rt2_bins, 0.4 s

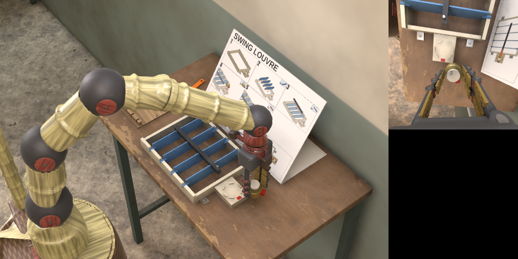R 584 -164 74, 0 -1 -100, 95 31 0, 48. Base. Camera -43 -1093 1551, 29 61 -74, 88 -47 -4

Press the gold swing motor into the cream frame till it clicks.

0 110 146 129 127 127 70 183 128 128 128
